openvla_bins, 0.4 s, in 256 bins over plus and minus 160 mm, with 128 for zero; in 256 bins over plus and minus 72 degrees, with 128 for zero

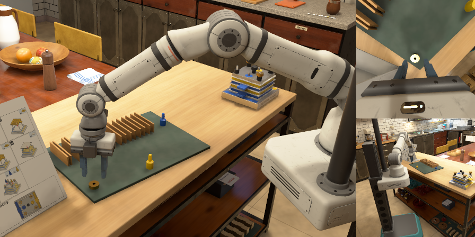R -233 149 1190, -6 88 48, 100 9 -3, 43. Base. Camera 775, 5 -88 -48

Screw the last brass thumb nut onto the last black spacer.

126 137 133 129 120 124 100 128 128 128
